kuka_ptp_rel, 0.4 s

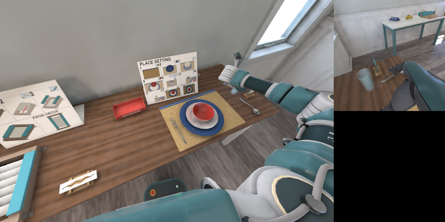R joints 74 70 -88 90 -148 90 -18, 556 -555 200, 56 -33 -76, -50 -86 0, 96, tips 15 -12 123, 24 106 124, 6 107 126, -10 40 66, -22 39 60. Torso joints 755. Base. Camera 124 -23 666, 56 -12 -82, -21 -98 -1

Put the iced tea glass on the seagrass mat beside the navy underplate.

PTP_REL {A1 0.01, A2 0.04, A3 0.00, A4 0.10, A5 -0.01, A6 0.07, A7 0.03}
GRIP(95.9)
SET_base({forward -4.3, left -18.8, turn_left 0.85})
